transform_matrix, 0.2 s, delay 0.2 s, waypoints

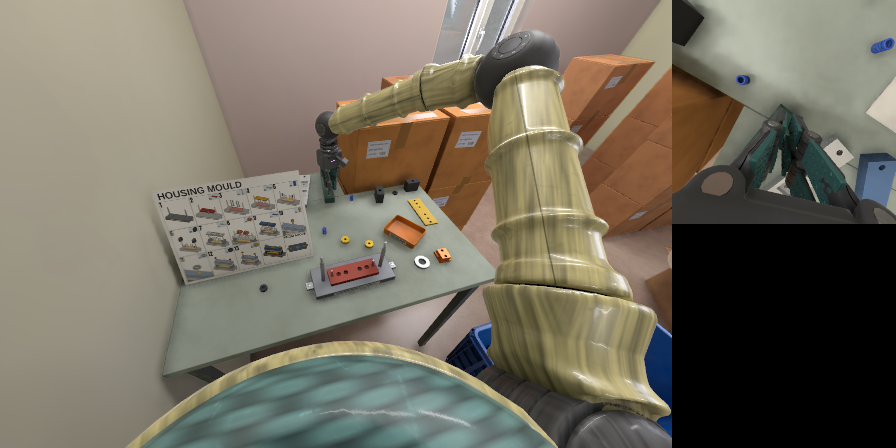R 853 -162 89, -1 0 -100, -30 95 0, 6. Base. Head -13 46. Camera 129 -19 624, 68 -16 -72, -23 -97 0
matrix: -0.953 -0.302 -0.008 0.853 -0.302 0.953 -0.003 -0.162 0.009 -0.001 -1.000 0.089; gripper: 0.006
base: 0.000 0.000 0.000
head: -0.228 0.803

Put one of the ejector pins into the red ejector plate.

matrix: -0.948 -0.317 -0.008 0.851 -0.317 0.948 -0.003 -0.162 0.008 -0.001 -1.000 0.095; gripper: 0.000
